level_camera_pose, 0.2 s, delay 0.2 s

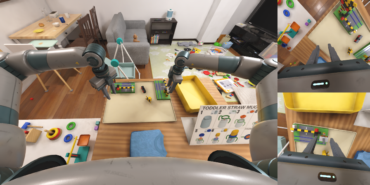R 243 561 463, -1 100 1, 3 1 -100, 57. L -168 459 329, 0 100 0, 56 0 83, 39. Camera 698, 0 80 60, 100 0 0
R561640366499600501503501400057 L458615332500600500556500583039

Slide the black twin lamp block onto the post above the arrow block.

R549635371499600501510501401068
